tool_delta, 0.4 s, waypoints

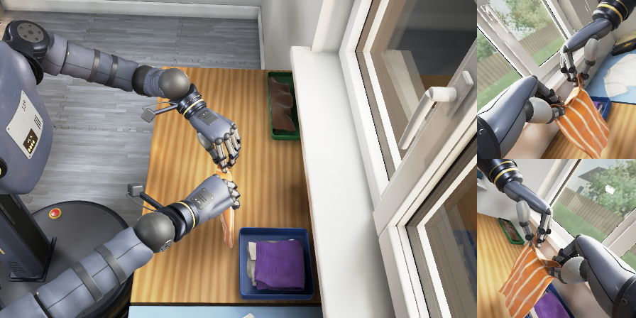R 8 824 504, 34 85 40, 63 -52 57, 0, tips 15 38 126, 21 51 126, 4 52 126, -12 47 121, -27 49 110. L 10 827 589, 33 86 -39, -65 51 57, 0, tips 17 -40 125, 23 -54 127, 3 -49 126, -13 -47 122, -27 -49 109. Base. Camera 1846, 4 80 59, 100 -5 0

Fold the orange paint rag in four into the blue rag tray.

R449473482502500500500t502524491i498486494m500493496r500500500l500500500 L534460530499500500500t500477490i497515495m502506497r500500500l500500500 B500500500
